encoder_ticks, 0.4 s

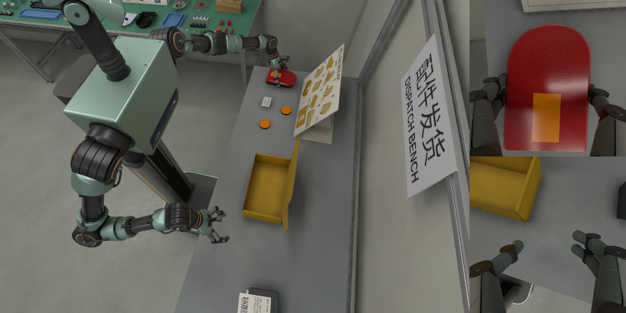R joints -28 29 138 25 -75 92, 369 -248 139, 47 17 -87, 34 -94 0, 72, tips 0 -45 145, 12 44 147, -12 44 147. L joints 13 52 39 74 -58 34, 439 691 30, 37 -5 -93, -12 -99 0, 111, tips 0 65 146, 12 -64 147, -12 -63 147. Torso joints 800. Base. Camera 544 -407 1076, -20 44 -88, 96 26 -9
1725,2377,3619,2333,1198,3096,72,0,-45,145,12,44,147,-12,44,147,2195,2645,2494,2886,1393,2440,111,0,65,146,12,-64,147,-12,-63,147,800,0,0,2048

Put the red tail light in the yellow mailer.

1722,2381,3620,2334,1201,3099,73,0,-45,145,12,45,147,-12,44,147,2116,2681,2610,2911,1394,2525,96,0,48,148,12,-50,149,-12,-49,149,800,0,0,2048
